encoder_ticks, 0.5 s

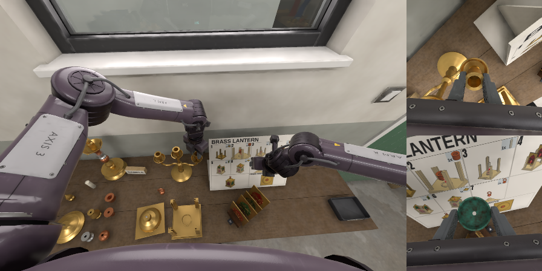R joints 83 66 -105 125 -56 -38 -38, 451 -236 1035, 46 -2 -89, -4 -100 0, 57. L joints 99 7 -128 78 -55 16 -57, 522 43 997, 0 0 -100, -64 -77 0, 27. Torso joints 897. Base. Camera 134 0 1604, 64 2 -77, 2 -100 0
2990,2795,848,3472,1407,1613,1616,57,3169,2125,593,2931,1421,2226,1403,27,897,0,0,2048

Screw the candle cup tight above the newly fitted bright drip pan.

2991,2796,849,3473,1405,1613,1617,44,3172,2125,592,2936,1423,2221,688,0,897,0,0,2048
